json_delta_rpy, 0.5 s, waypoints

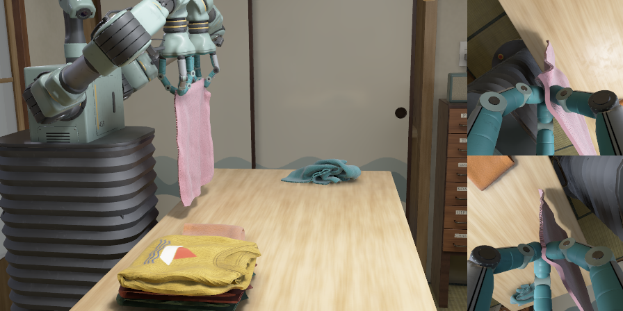R 361 -123 1167, 0 9 -100, -51 86 8, 1, tips 0 -10 142, 8 3 142, -7 1 142. L 362 118 1167, 1 9 -100, 100 -1 1, 2, tips 0 11 144, 7 -4 143, -7 -4 142. Base. Camera 764 -1525 1290, -18 96 -20, 98 18 -3

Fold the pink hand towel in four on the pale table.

{"right": {"position": {"x": -31.7, "y": -21.1, "z": -40.0}, "rotation": {"roll": -0.3, "pitch": 0.2, "yaw": 0.3}, "grip": 0.04, "thumb": {"thumb_x": 0.0, "thumb_y": 13.1, "thumb_z": -8.1}, "index": {"index_x": -19.4, "index_y": -10.3, "index_z": -14.5}, "middle": {"middle_x": 20.8, "middle_y": -7.9, "middle_z": -14.2}}, "left": {"position": {"x": -27.7, "y": -15.3, "z": -40.0}, "rotation": {"roll": -0.1, "pitch": 0.1, "yaw": 0.6}, "grip": 0.07, "thumb": {"thumb_x": 0.0, "thumb_y": -17.4, "thumb_z": -10.4}, "index": {"index_x": -22.0, "index_y": 12.4, "index_z": -16.9}, "middle": {"middle_x": 21.0, "middle_y": 11.8, "middle_z": -15.8}}, "base": {"forward": 0.0, "left": -0.5, "turn_left": 0.0}}
